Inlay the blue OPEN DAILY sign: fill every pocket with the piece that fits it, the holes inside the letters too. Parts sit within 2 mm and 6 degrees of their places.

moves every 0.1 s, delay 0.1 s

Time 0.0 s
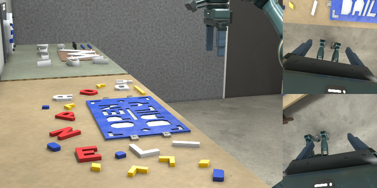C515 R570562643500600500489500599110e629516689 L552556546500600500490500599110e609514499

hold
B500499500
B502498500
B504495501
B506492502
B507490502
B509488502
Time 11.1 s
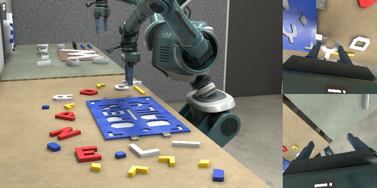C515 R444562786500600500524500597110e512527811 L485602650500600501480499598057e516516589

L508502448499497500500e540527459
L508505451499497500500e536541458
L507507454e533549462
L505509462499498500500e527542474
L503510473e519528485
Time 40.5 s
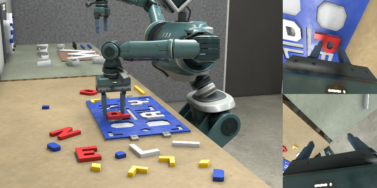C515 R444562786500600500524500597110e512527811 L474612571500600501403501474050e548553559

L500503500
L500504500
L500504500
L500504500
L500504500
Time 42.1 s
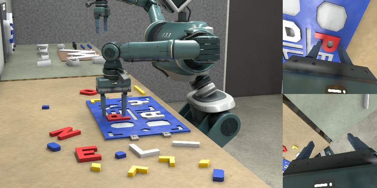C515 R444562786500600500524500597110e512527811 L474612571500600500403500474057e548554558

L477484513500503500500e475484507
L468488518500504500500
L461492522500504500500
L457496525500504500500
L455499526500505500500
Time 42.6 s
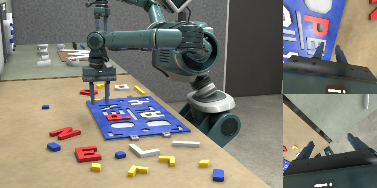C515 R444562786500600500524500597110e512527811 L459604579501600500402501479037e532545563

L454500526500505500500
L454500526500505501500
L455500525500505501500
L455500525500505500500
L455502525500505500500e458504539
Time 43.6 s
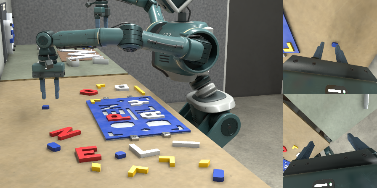C515 R444562786500600500524500597110e512527811 L412607605501600500400501496037e486549598

L493508503
L497504501
hold
hold
hold
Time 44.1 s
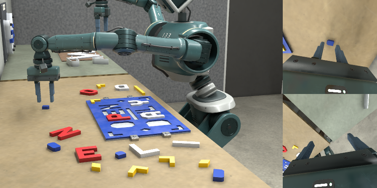C515 R444562786500600500524500597110e512527811 L407611608501600500400501498037e482553605

L500505499
L500509499500500501500
L500510499
L500508499
L500505499
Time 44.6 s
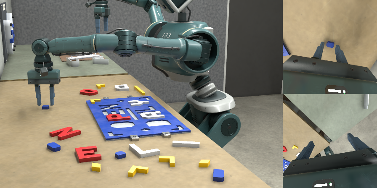C515 R444562786500600500524500597110e512527811 L407614607500600500400500498037e483554603

L499503499
hold
hold
L500500500500500500483
hold
hold
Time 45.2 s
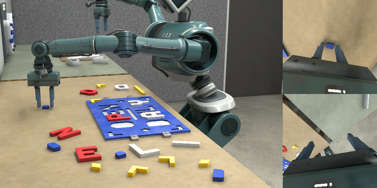C515 R444562786500600500524500597110e512527811 L407615607500600500400500498036e482555603

hold
hold
hold
L500500500500500500494
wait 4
L500495500
L501488500
L506480497500496500500
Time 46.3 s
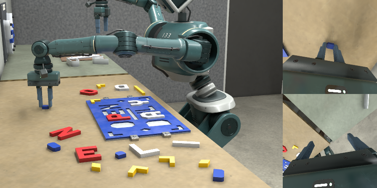C515 R444562786500600500524500597110e512527811 L407615607500600500400500498024e482555603

L513475493500490500500
L521477488500484500500
L528483484500478499500
L534490481500473499500
L538495479500470500500e533483465
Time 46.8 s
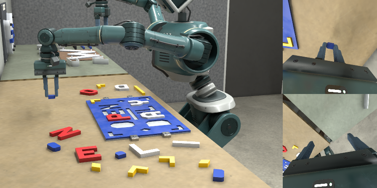C515 R444562786500600500524500597110e512527811 L416604602500600500403500475024e491546592

L540499478500469500500
L540500478501469499500
L539501477501469499500
L539500477500469499500
L539500478500468500500
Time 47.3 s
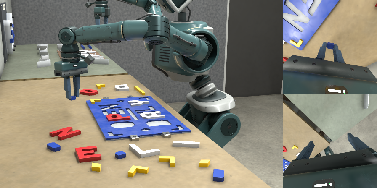C515 R444562786500600500524500597110e512527811 L438602590500600500433500425024e511540575

L539500478500468500500
L539502477500469499500
L539503478500469499500e539513482
L537505479500471500500e538518484
L533508481500474500500e534521487
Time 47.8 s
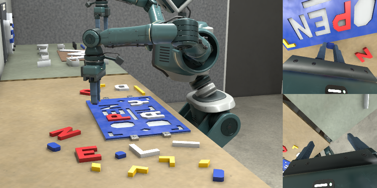C515 R444562786500600500524500597110e512527811 L460603578500600500488500401024e534543563

L526510485500479499500
L519512489500484499500
L512511493499490499500
L507508496499495500500
L503504498500498500500
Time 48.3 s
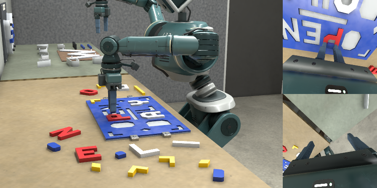C515 R444562786500600500524500597110e512527811 L473608571501600499524499403024e547551559

hold
hold
hold
L500500500500499500500
L500501500
L500503500500499500500
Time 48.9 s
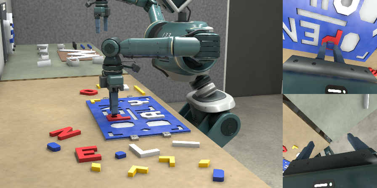C515 R444562786500600500524500597110e512527811 L474609570501600499526499403024e548552559

L500505500
L500505500
L500505500
L500505500
L500505500
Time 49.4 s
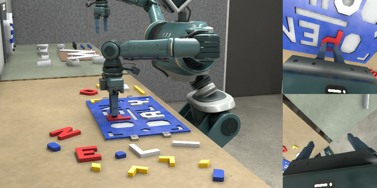C515 R444562786500600500524500597110e512527811 L474612570501600499527499404024e548553559

hold
hold
hold
L500500500500500500510
L500500500500500500507
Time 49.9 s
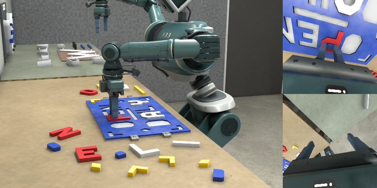C515 R444562786500600500524500597110e512527811 L474613570501600499527499404024e548553559

hold
hold
L500497500
L500491500
L502487497500498500500
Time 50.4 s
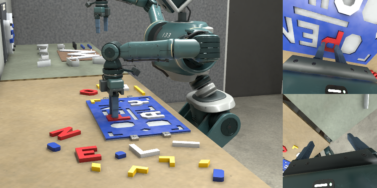C515 R444562786500600500524500597110e512527811 L474612570501600499527499404031e548553559

L507485492500496500500
L514486485500492500540
L520489479500488500540
L525493473500485500540
L529497468500482499540
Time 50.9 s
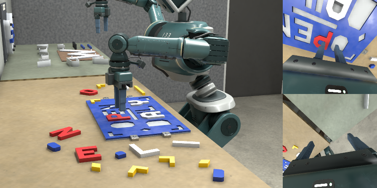C515 R444562786500600500524500597110e512527811 L481605563500600499541499409031e555555558

L531499465500480499540
L532499465500480500540
L532500466500481500540
L532501465500481500500
L532501465500480499500
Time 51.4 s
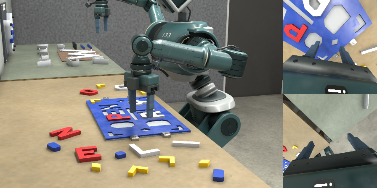C515 R444562786500600500524500597110e512527811 L499604544500600500572500430070e569565559

L532500465500480499500e514515505
L532501465499481500500e512514504
L532502465499481500500e510512504
L531504466500481499500e507508503
L528507469500482500500e505507502
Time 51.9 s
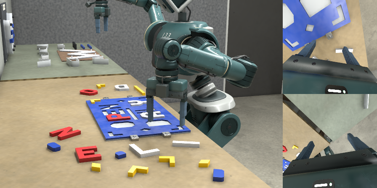C515 R444562786500600500524500597110e512527811 L517604524501600500593500462088e577573562

L524508473500485500500e504506502
L519510479499489500500
L513510486499492499500
L507509492500495499500
L503506496500498500500
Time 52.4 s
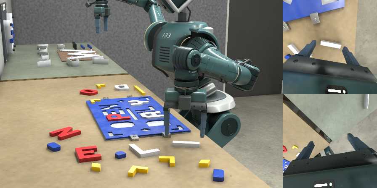C515 R444562786500600500524500597110e512527811 L528609513501600500599499484088e579576563

hold
hold
hold
L500504499499500500500
L500508498
L501509498
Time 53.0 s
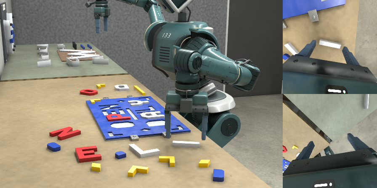C515 R444562786500600500524500597110e512527811 L529611512501600500599499485088e580576563

L501508499
L500505500
hold
hold
L500500500500500500483
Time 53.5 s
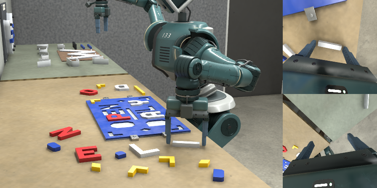C515 R444562786500600500524500597110e512527811 L529615511501600500599499485088e580577563

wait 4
L500500500500500500494
hold
hold
L500495500
L499489501
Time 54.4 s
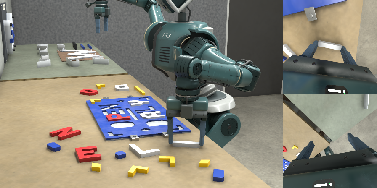C515 R444562786500600500524500597110e512527811 L529615511501600500599499485075e580577563

L497482507500499500500
L496477514500498500500
L493479523500496500500
L490484532500495500500
L487490539500494500500e509496503
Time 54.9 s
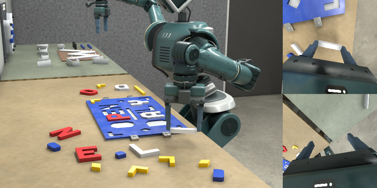C515 R444562786500600500524500597110e512527811 L527605518501600499599499489075e581576563

L486495543501493500500e510491503
L485499546501493500500e510490503
L485500546501493500500
L485500546501493500500
L484500546501493500500
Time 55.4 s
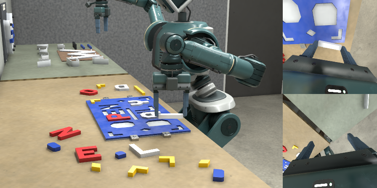C515 R444562786500600500524500597110e512527811 L519602541501600499600499501075e585573565

L484501546501493500500
L485501545501493501500
L485501546501493501500
L484503546501493500500
L485506543501493500500
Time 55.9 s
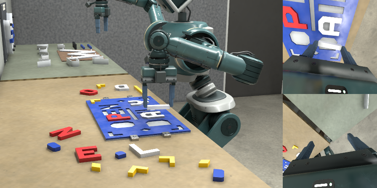C515 R444562786500600500524500597110e512527811 L510602566500600499599500515075e582570563

L487509539501494500500
L490511531501495500500
L492513523501497500500
L495511514501498500500
L497509507
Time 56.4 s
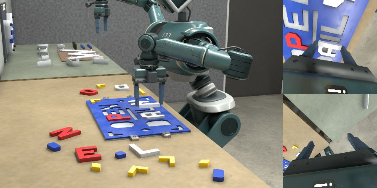C515 R444562786500600500524500597110e512527811 L503608585501600500597499525075e573566560

L498505503
hold
hold
hold
L501502500
L501504500
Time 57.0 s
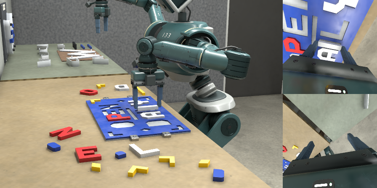C515 R444562786500600500524500597110e512527811 L503610587501600500597499526075e572566560

L500505500
L500505500
L500505500
L500505500
L500504500
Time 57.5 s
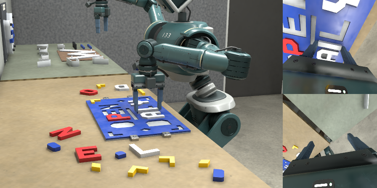C515 R444562786500600500524500597110e512527811 L503613587501600500597499526075e572566560

L500503500
L500502500
hold
hold
L500500500
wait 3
L500500500500500500510
L500500500500500500507
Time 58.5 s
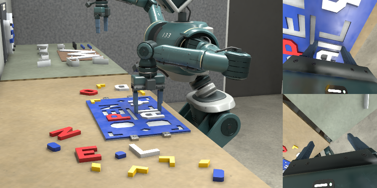C515 R444562786500600500524500597110e512527811 L503614587501600500597499526075e572567560

hold
hold
L500498500
L500493500
L499488503500501500500
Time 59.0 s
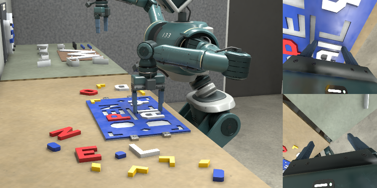C515 R444562786500600500524500597110e512527811 L503613587501600500597499526082e572567560

L497484510500505500500
L495484519500509500506
L492486530500514500500
L490490539500519500500
L488494546500522500500
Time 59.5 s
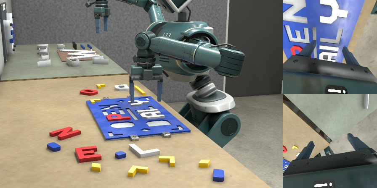C515 R444562786500600500524500597110e512527811 L500606596500600500599500513088e564563558

L487498551500524500500
L486499553500525500500e441479507
L486500552501525500500e441480513
L486500551501525500500e441481520
L486500552500525500500e439485526
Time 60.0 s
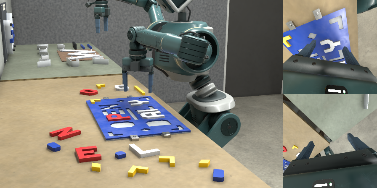C515 R444562786500600501524499597110e512527811 L493604623500600500594499467088e534553561

L486500553500525500500e440488532
L486500553501525500500e445491537
L485500552501525500500e451493539
L485500552501525500500
L486501552501525501500
